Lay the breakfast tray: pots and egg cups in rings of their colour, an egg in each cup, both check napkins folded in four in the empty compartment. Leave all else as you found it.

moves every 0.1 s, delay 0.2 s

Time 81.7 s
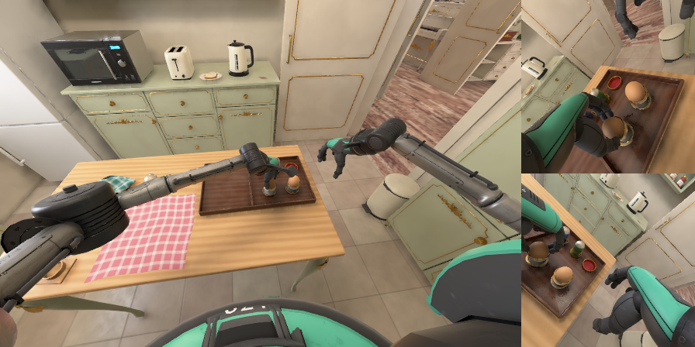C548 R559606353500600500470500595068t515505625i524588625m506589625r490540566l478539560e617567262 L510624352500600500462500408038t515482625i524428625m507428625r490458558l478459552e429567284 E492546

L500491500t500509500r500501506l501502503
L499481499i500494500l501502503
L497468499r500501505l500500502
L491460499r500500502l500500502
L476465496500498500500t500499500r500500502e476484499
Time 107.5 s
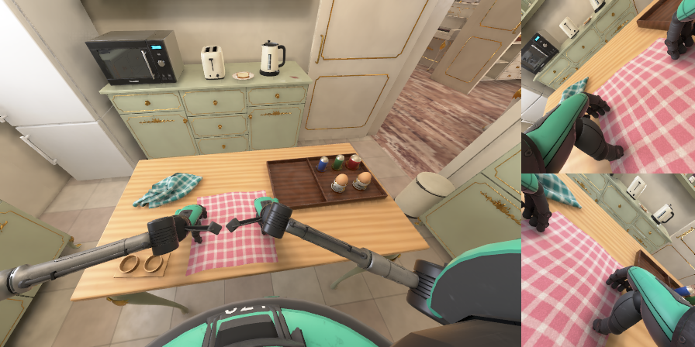C548 R504638320500600501481499598070t515504625i521590626m504590625r487590622l472592608e587596261 L452638313499600502509502400070t515496625i521411625m504411626r488410622l473410609e385566243 E492546

Rt501518499i500492500m500494500r500496500l500497500 Lt501483499i500509500m500505499r500505500l500503500
Rt501519499i500491500m500493500r500497500l500498500 L499503500t501481499i500509500m500506499r500503500l499501499
R500503501i500492500m500493500r500494500l500495500 Lt501483499i500508500m500507500r500505500l499501498
Rm500494499r500493500 Li500505500m500506500r500506500l499502498
R500503500500500500500t500499500i500497500m500497500r500496500l500497500 Lt500498500i500501500m500503500r500503500l499500499
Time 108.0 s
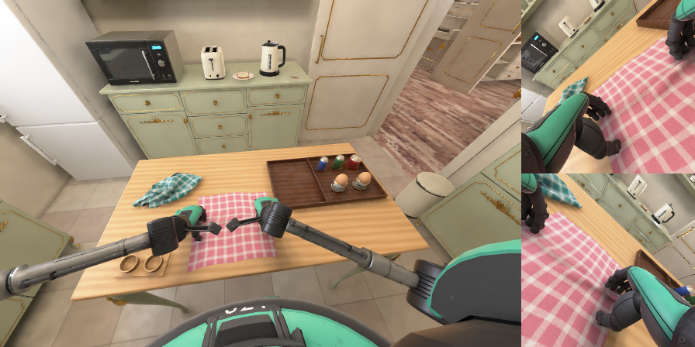C548 R504638320500600501481499598044t516523624i521580626m504582625r488582622l473584609e587596261 L452638312499600501509501400045t515481624i521423625m504418625r488418622l473419611e385566243 E492546

Rt499491501i500501500m500501501r500502500l500502500 Lt500506500i500496500m500499500r500498500l500496499
Rt499487501i500504500m500504501r500505500l500504500 L500503500t500511500i500493500m500496500r500495500l500494499
Rt499486501i500505500r500505500 Lt499512501i500493500r500495500
Rt500487501i500503500m500503500 Lt499512501
Rt500489500m500502500 Lt500510501l500499500
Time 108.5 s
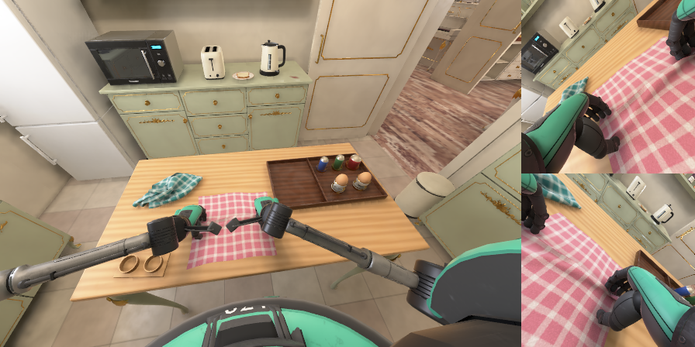C548 R503638320500600502481498598048t515518624i521581626m504581625r487582622l472585609e587596260 L452638312499600502509502400048t515482623i521420625m504418625r488418622l472416609e385566243 E492546

Rt500491500 Lt500509500
Rt500498500i500498500m500498500r500498500l500498500 Lt500502500i500503500m500502500r500502500l500502500
Rt501507500m500499500r500494500l500494500 Lt501495500i500502500m500501500r500506500l500506500
R501504499t501516499i500494500m500497500l500495500 L500504499t501487499i500505500m500502500
Rt502523497i500491499m500495499 Lt502481498i500507500m500503500
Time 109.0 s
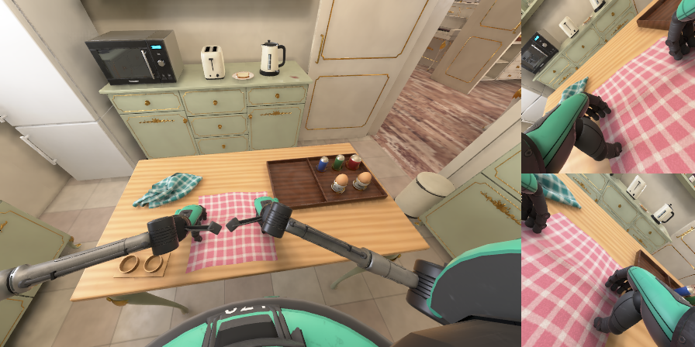C548 R503638320500600501481499598059t515508624i521582626m504582625r487581622l472583609e587596261 L452638312499600502509502400056t514490624i521419625m504418625r488419622l472417609e385566243 E492546

Rt502522497i500490499m500494499r500498500l500498500 Lt502479498i500508500m500504500
R501503500t501515498i500491499m500493500r500495500l500495500 L499503501t501483498i500508499m500506500r500503500l500503500
R501503499t500504500m500495500r500493500l500493500 L499503500t500493499i500507499m500506500r500506500l500506500
Rt498486503i500502501m500500501r500501500l500501500 Lt499500500m500505500r500507500l500507500
R500500500500500500500i500505501r500503500 L500500500500500500500t500504501m500504500r500507500l500507500
